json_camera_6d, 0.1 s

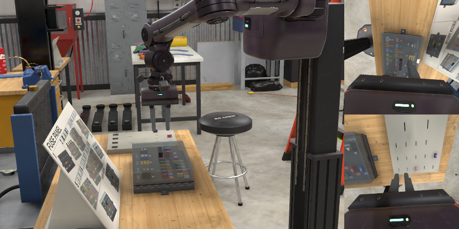R -28 -1 1713, 3 96 26, -10 -26 96, 14. L -35 37 1376, 3 97 26, -99 6 -9, 32. Base. Camera 565, -3 -96 -26
{"right": {"position": [-0.028, -0.001, 1.713], "rotation": [-0.995, 0.055, -0.087, -0.098, -0.260, 0.961], "gripper": 0.014}, "left": {"position": [-0.035, 0.037, 1.376], "rotation": [0.101, 0.255, -0.962, -0.994, 0.055, -0.089], "gripper": 0.032}, "base": [0.000, 0.000, 0.000]}

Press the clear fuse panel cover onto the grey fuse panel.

{"done": true}
